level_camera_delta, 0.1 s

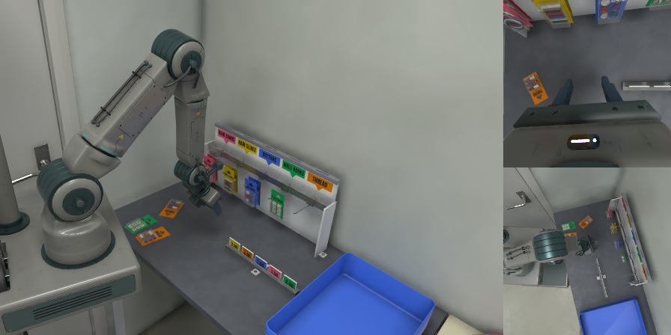R -69 795 1116, 26 85 45, 78 9 -62, 55. Base. Camera 906, 4 50 87, 100 -8 0

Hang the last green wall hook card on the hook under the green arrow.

R438505508480500517500 B500500500
